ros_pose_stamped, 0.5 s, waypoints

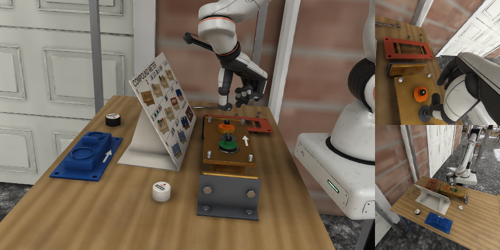R 353 -193 176, 0 0 -100, -82 -58 1, 11, tips 24 43 155, 25 90 156, 9 62 105, -14 57 94, -30 56 84. Base. Camera 623 690 516, -13 -91 -40, -99 12 6
pose: {position: {x: 0.3530, y: -0.1930, z: 0.1763}, orientation: {x: 0.888, y: -0.460, z: -0.002, w: 0.002}}
gripper: {position: 0.0113}
thumb: {thumb_x: 0.0243, thumb_y: 0.0432, thumb_z: 0.1545}
index: {index_x: 0.0247, index_y: 0.0896, index_z: 0.1564}
middle: {middle_x: 0.0091, middle_y: 0.0619, middle_z: 0.1051}
ring: {ring_x: -0.0138, ring_y: 0.0574, ring_z: 0.0941}
little: {little_x: -0.0304, little_y: 0.0556, little_z: 0.0845}
base: {forward: 0.0000, left: 0.0000, turn_left: 0.000}

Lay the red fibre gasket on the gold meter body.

pose: {position: {x: 0.3541, y: -0.1940, z: 0.1750}, orientation: {x: 0.888, y: -0.460, z: -0.003, w: 0.002}}
gripper: {position: 0.0112}
thumb: {thumb_x: 0.0243, thumb_y: 0.0433, thumb_z: 0.1545}
index: {index_x: 0.0247, index_y: 0.0889, index_z: 0.1562}
middle: {middle_x: 0.0090, middle_y: 0.0621, middle_z: 0.1055}
ring: {ring_x: -0.0138, ring_y: 0.0571, ring_z: 0.0936}
little: {little_x: -0.0302, little_y: 0.0557, little_z: 0.0847}
base: {forward: 0.0001, left: -0.0001, turn_left: 0.000}
